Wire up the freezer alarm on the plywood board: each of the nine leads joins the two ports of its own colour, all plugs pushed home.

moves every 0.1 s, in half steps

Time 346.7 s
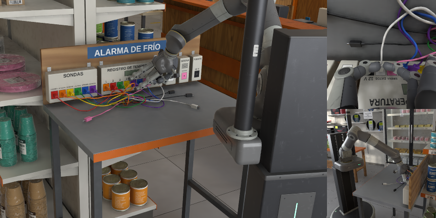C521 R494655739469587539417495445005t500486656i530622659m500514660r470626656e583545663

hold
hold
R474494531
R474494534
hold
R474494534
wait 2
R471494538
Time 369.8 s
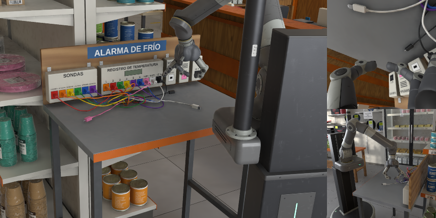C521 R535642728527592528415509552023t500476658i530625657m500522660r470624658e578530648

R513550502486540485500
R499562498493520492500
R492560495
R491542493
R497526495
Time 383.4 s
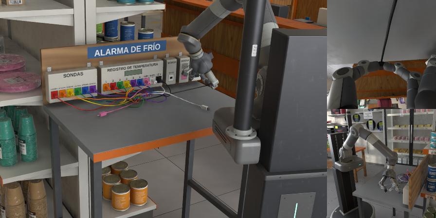C521 R557655741542586528453494588008t500483657i530624657m500514659r470627655e576539657

R538492529500468500500
R538492529501470502500
R533492524501474502500
R524494516500480500500
R514496512500488500500
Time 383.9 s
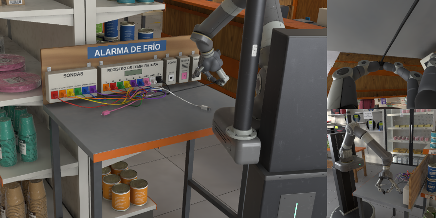C521 R565653747534586538434493575008t500483657i530624657m500514659r470627655e584535655

R509498507500494500500
R507500503
hold
hold
R504500502501492502500
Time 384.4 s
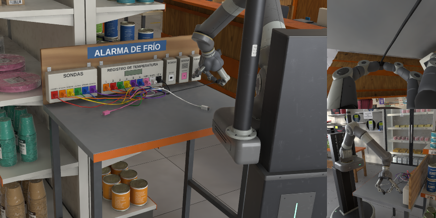C521 R565653748533586539432493573008t500483657i530624657m500514659r470627655e585535654

R504500507501480502500
R506498510501464502500
R506496515501450502500
R507496516502438503500
R506498518500430504500e579494488
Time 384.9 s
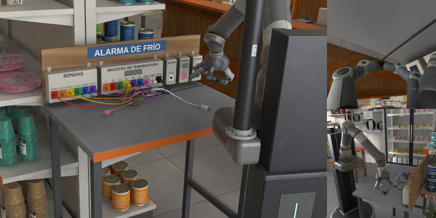C521 R565653751511586549407492536008t500483657i530624657m500514659r470627655e594531651

R501498518500432504500e586508496
R497500518500438504500e588520503
R490504515500442504500e594534509
R488504514500446504500e601552514
R488504514500448504500e606568518
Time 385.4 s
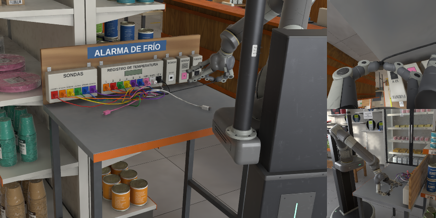C521 R562654755481586547402489481008t500483657i530624657m500515659r470627655e617538653

R486502515500450504500e599578518
R486502515500450504500e586586519
R488502512499454505500e567580518
R492500510499466505500e543560514
R494500506499478503500e524540509
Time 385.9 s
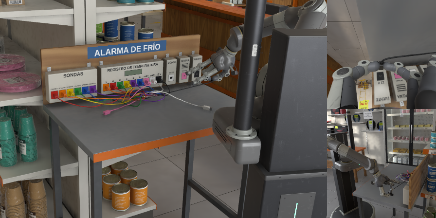C521 R558654758462586535417486445008t500483657i530624657m500515659r470627655e636558658

R497500502501490502500
hold
hold
hold
R491500520501500502500
